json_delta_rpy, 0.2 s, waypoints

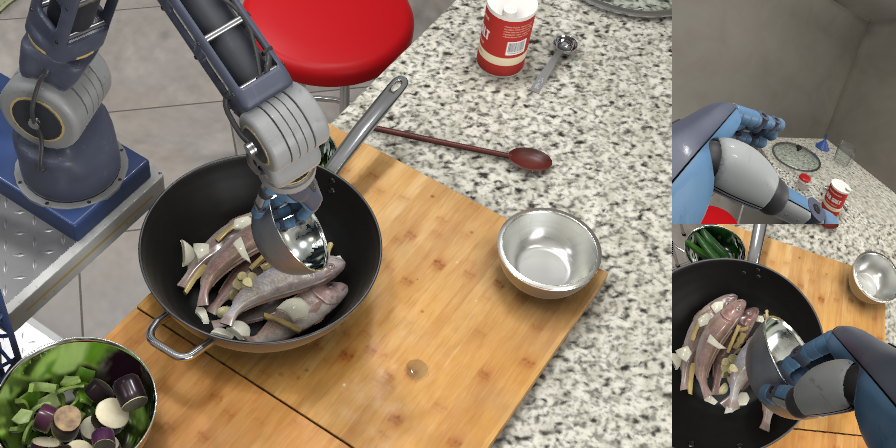R 189 -495 261, -30 45 -84, 78 -39 -49, 0, tips 14 35 104, 18 45 105, 5 42 105, -10 43 101. L 606 65 487, 4 -95 -32, -98 2 -19, 81, tips 13 10 103, 18 -89 104, 3 -89 105, -11 -90 102. Camera -509 -1034 1307, 54 34 -77, 57 -82 5

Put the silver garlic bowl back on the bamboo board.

{"right": {"position": {"x": 8.7, "y": -25.1, "z": -4.7}, "rotation": {"roll": -7.0, "pitch": -6.4, "yaw": -1.6}, "thumb": {"thumb_x": -3.4, "thumb_y": 29.8, "thumb_z": -16.6}, "index": {"index_x": -1.7, "index_y": -16.0, "index_z": -8.0}, "middle": {"middle_x": -0.9, "middle_y": -11.9, "middle_z": -7.0}, "ring": {"ring_x": 0.4, "ring_y": -3.2, "ring_z": -1.5}}, "left": {"position": {"x": 0.1, "y": -0.2, "z": 0.0}}}
